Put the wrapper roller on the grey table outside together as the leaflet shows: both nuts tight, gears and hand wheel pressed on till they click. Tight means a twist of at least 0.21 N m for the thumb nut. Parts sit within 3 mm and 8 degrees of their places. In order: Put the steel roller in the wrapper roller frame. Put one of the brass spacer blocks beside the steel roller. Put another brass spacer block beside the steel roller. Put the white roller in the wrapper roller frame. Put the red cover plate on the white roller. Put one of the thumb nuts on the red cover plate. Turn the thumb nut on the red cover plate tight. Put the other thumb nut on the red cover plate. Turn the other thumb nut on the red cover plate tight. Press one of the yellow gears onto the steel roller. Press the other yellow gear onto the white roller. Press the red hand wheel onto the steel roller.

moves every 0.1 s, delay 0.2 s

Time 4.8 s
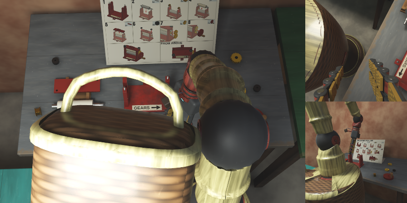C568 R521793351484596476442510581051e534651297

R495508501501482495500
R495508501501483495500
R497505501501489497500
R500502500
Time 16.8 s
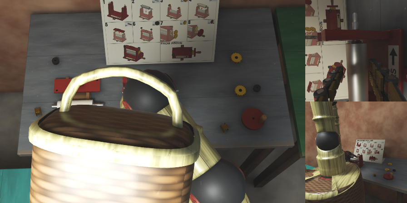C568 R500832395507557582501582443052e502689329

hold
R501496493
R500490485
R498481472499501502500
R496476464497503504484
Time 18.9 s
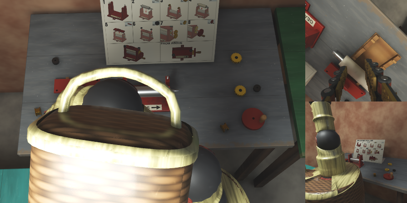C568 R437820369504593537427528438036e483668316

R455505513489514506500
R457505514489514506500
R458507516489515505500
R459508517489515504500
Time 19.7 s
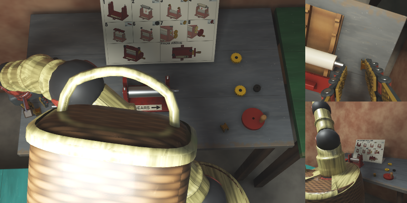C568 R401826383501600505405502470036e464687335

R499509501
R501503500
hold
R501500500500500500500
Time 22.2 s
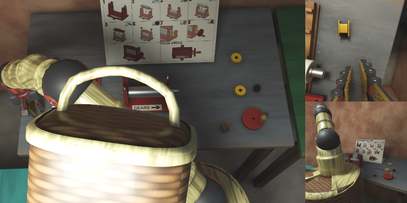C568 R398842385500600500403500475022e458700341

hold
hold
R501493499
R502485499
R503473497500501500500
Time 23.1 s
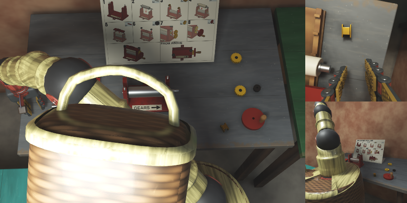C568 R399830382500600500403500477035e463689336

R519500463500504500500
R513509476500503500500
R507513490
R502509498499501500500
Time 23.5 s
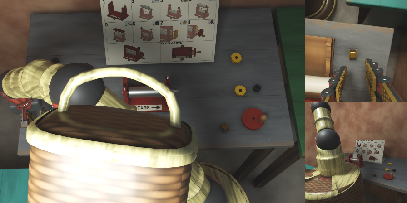C568 R406827367500600501401500483035e467682328

hold
hold
hold
R502513499
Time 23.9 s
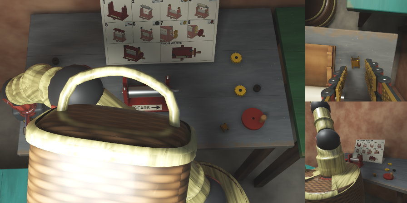C568 R407830366500600500401500485035e466683329

R502526499500499500500
R502531499
R501524500501499500474
R502514499
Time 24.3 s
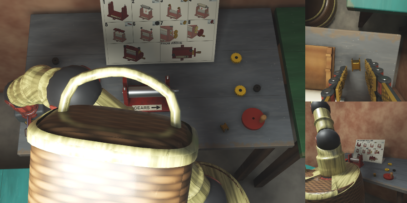C568 R407837366500600500401500484035e463688331

R501505499
Re495500504
hold
hold
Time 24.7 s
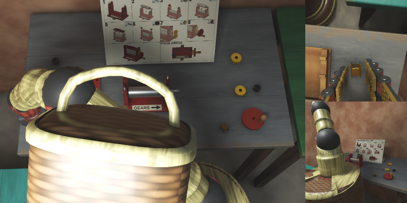C568 R407842366500600500401500484031e461690332

R501500500
hold
hold
R501492499
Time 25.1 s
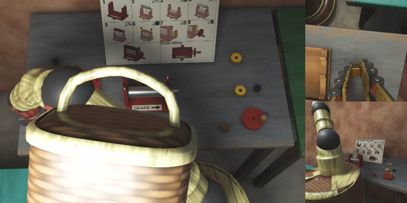C568 R407843366500600500401500484020e461690332

R504484500
R513473505500501500500
R525467510499502500500
R534465515500502500500
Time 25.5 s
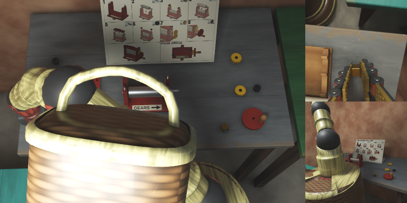C568 R408838366500600501401500484019e464686331

R539468516500502500500
R542472517500502499500
R543473517500503499500
R544475518
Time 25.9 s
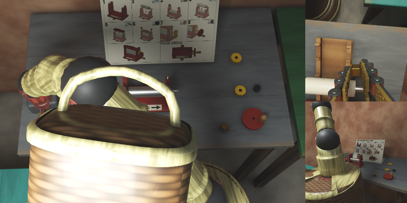C568 R421825371499600500401499486019e475677331

R544475518500502499500
R544476519500502499500
R544477519500503499500
R545479519
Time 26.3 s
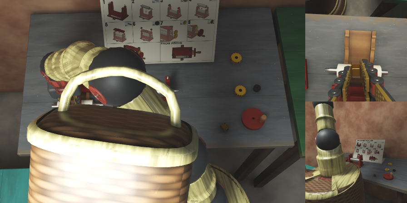C568 R441813380499600500401499490019e493666330

R546480519500502499500
R547481519500502499500
R547483520500503499500
R546488519
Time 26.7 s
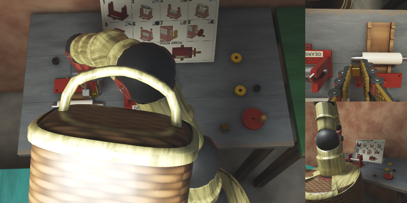C568 R460804388499600500400499493019e505661328

R543495518500502499500
R530505512
R515512506501501499500
R504510501
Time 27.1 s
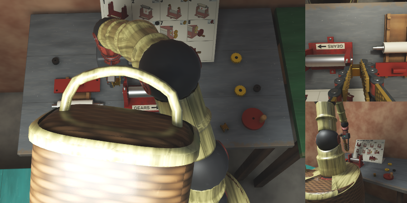C568 R478800396499600500400499496019e513659329

hold
R501500499
hold
R501502500
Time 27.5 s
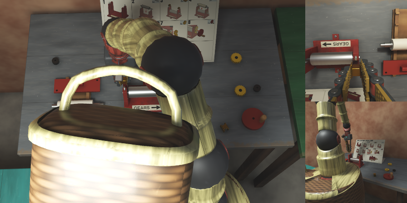C568 R480803397500600500400500497019e512660331

R501510500
R501518501e494506514
R501520501e493507515
R501516500e495506511
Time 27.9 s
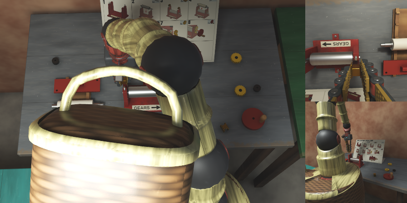C568 R480806397500600500400500497019e511661334

R501510498e497504507
R501504499
hold
hold
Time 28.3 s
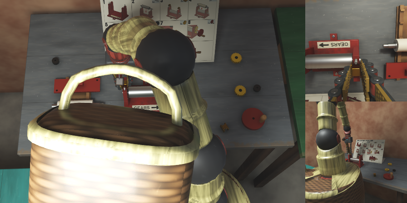C568 R480811397500600500400500497019e510663337

R501510499
R500520499
R500526499
R500524500
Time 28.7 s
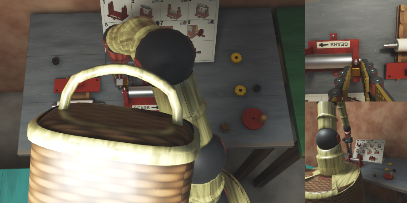C568 R480814397500600500400500497019e508665339

R500518499
R500510499500501501510
hold
R500500500
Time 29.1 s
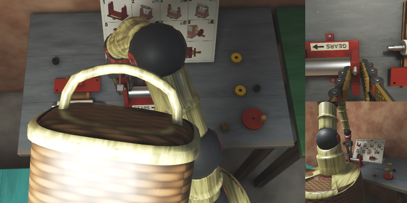C568 R480823397500600500400500497019e506669343

hold
hold
hold
hold
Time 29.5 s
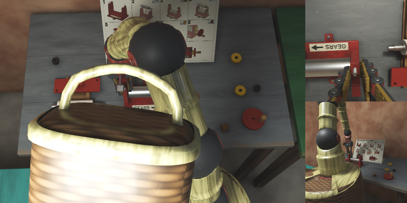C568 R479823398500600500400500498024e506669344

hold
hold
R501492499
R501481499500500500506
R501465500500499500500
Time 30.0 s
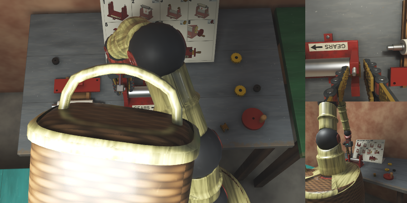C568 R479823397499600500400499498029e506668343

R504456498500498500500
R517456494500497500500
R532464489499495500500
R545475486499494500500
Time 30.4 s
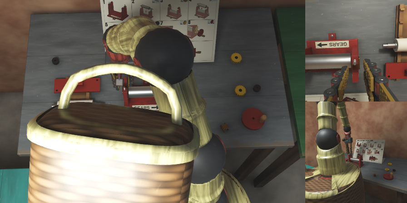C568 R480807397499600501400499496032e513660332

R551484484500493500500
R553492483500493499500
R553498482499494499500
R554503482499494499500
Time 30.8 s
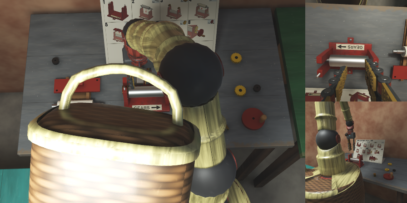C568 R499797391498600501401498487035e524653320

R554507482500494499500
R553510482500494499500
R552513482500494499500
R551517482500493498500
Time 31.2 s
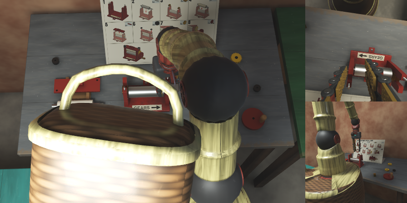C568 R521799384498600501402498478035e531652315

R551520483500493498500
R549523483500494498500
R548526483499494499500
R546530484500494499500
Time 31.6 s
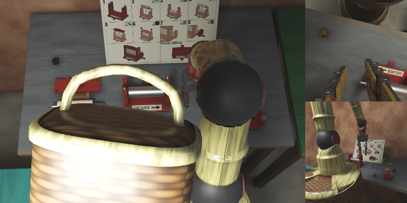C568 R542805377498600501405499469035e538653316

R544533485500494498500
R540536486500494498500
R534537488500494499500
R522532491500495499500
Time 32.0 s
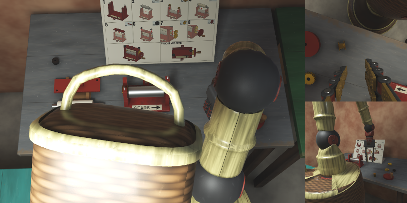C568 R561818371499600500408499460035e548659326

R511524495500497498500
R503513497
hold
R500501498
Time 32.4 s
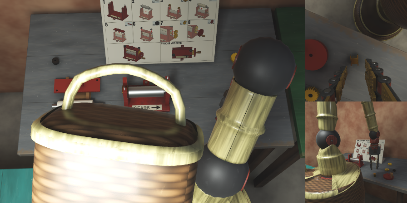C568 R569830368499600500411499455035e554664333

hold
hold
hold
R499501499
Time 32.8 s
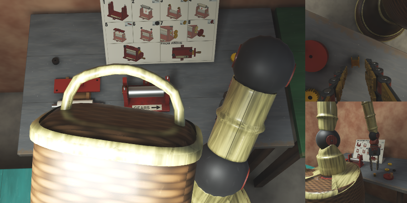C568 R569830368500600500411500455035e554664333

R498501499
hold
R500501499
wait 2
R501514499500499500500
R503527499
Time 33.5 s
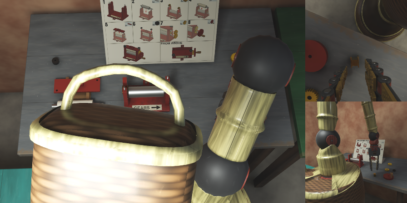C568 R569830368500600500411500455035e554664334

R503530498500499500500
R502524498501499500474
R500515498
R499507499
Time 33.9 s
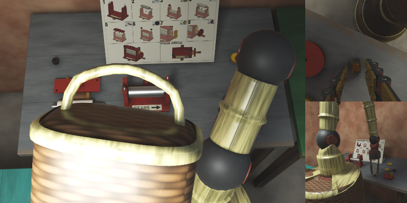C568 R570840368500600499411499454035e559672343

hold
hold
R500500499
hold
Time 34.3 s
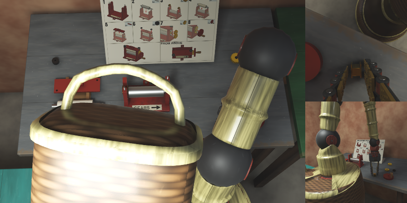C568 R570843368500600500411500454024e559673344

hold
hold
R499491499500501500500
R497481501500503500500
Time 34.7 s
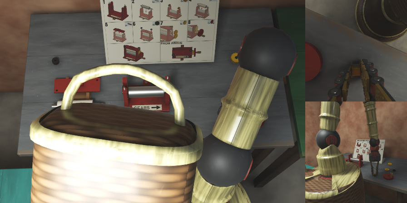C568 R570843368500600500411500454020e559673344

R487469507500505500500
R476462512500507500500
R468460518500509500500
R463463520500509501500
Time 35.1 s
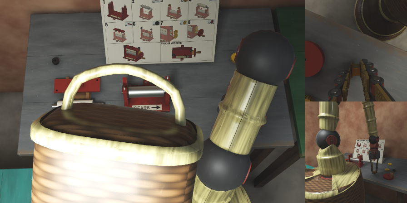C568 R566833370500600500409500458019e551665335

R460466522499509501500
R459468523499509501500
R458469524500510501500
R458471523500510501500
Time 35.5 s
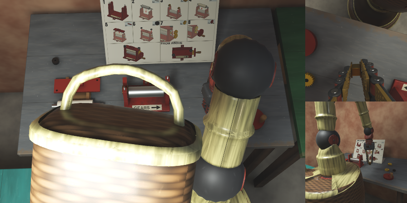C568 R551817379501600500404501471019e540658327

R457472524501510501500
R456474525500509502500
R455479526500509502500
R457486525500509501500
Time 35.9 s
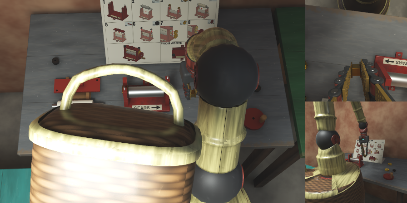C568 R533805389501600500401501485019e532655323

R469500517500507501500
R484511508501504501500
R496512502501502501500
hold
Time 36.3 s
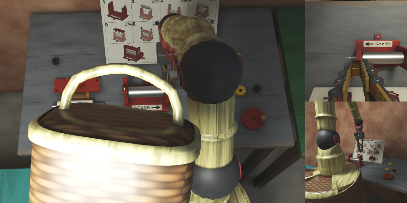C568 R517801398501600499400501496019e528657328

hold
hold
R501510499
R501519499
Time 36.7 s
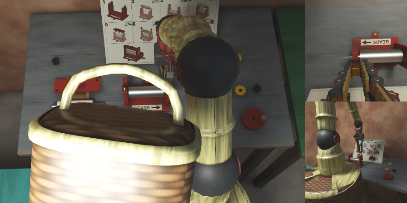C568 R517803398500600500400500497019e528657329

R501522499
R501517499
R501509499
hold
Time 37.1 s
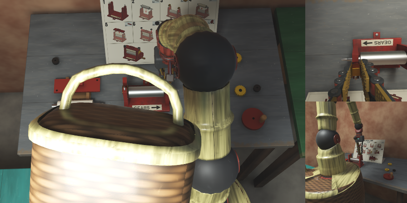C568 R517810399500600500400500497019e527660334

R501506499
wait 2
R502502498
R502499498
hold
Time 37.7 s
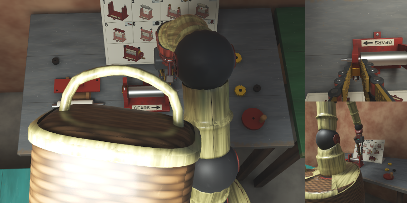C568 R517810399500600500400500497019e527660334

R501500499
R500503499
R500506499
hold
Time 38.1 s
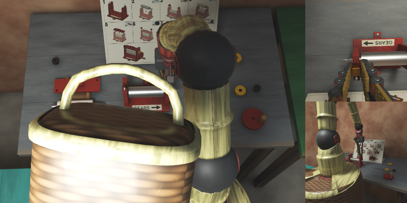C568 R518810398500600500400500497019e527660334

hold
R500502499
R500499499
hold
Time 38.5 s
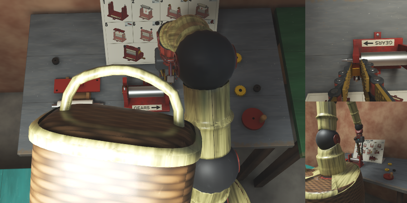C568 R518810398500600500400500497019e527660334

R501500499
R501504499
R501507499
hold
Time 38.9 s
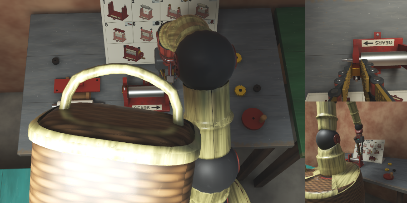C568 R518810398500600500400500497019e527660334

R500507499
R500507499501501500500
hold
hold
R500502499500500500500
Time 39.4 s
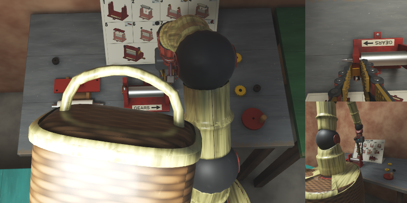C568 R518810398500600501400500497019e527660334

R499499499
hold
R500500499
R501504499
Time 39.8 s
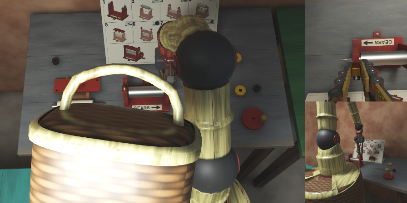C568 R517810399500600500400500497019e527660333

R501507499
hold
hold
R501502499
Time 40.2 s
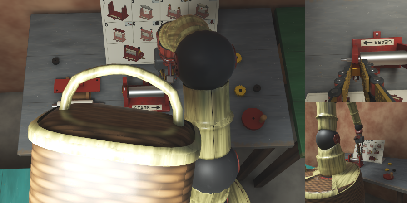C568 R517810399500600501400500497019e527660334

R501499499
hold
R501500499
R501504499
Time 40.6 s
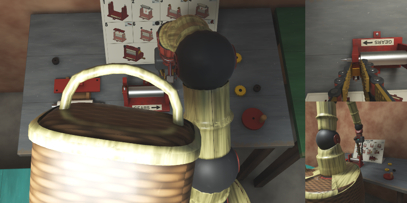C568 R517810399500600501400500497019e527660333

R501507500
hold
R500502499
hold
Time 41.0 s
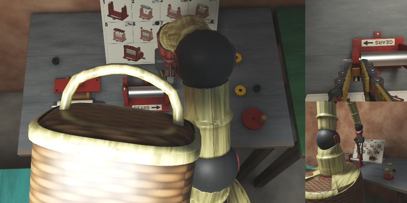C568 R517812399500600500400500497019e527661335

hold
R501511499
R501521499
R501526499
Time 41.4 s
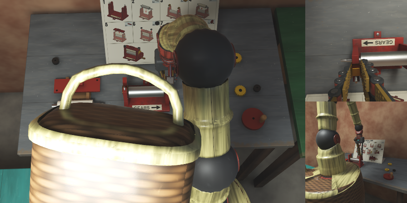C568 R517813399500600501400500497019e527661336

R501523499
R501518499
R501510499500500500510
hold
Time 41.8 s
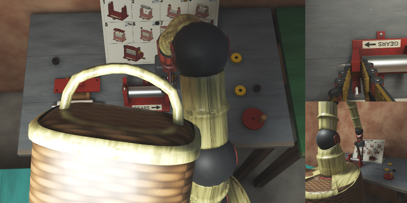C568 R518822399500600500400500497019e526665342

R501501499
hold
hold
hold
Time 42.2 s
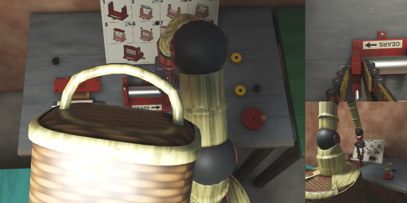C568 R518824399500600500400500497029e526667343

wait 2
R500492499
R500481499501500500521
R500465499503497499500
R499456497505494497500
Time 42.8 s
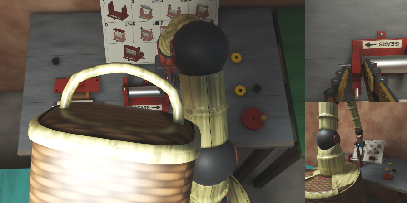C568 R518820399500600501400500497029e526664340

R492465490507490494500
R484481482509487493500
R478494477510485492500
R476498476510485492500
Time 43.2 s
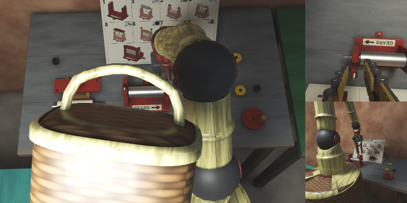C568 R514806395506599511402508484037e525656323

R474502476509485492500
R473504477509485492500
R471506477509484491500
R470506478508484491500
